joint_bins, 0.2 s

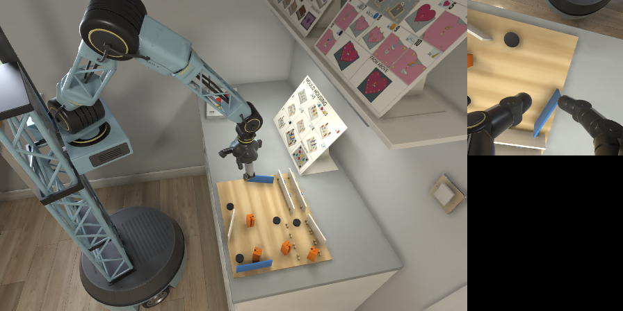R joints 71 40 37 113 -34 39 -89, 511 -393 130, 1 4 -100, 25 97 4, 36, tips 0 -31 176, 30 120 161, 0 28 178, -30 125 156. Torso joints 599. Camera 50 -967 966, 41 57 -71, 82 -57 1

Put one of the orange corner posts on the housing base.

138 131 126 122 130 131 119 60 128 128 128 128 128 128 128 128 128 128 128 128 128
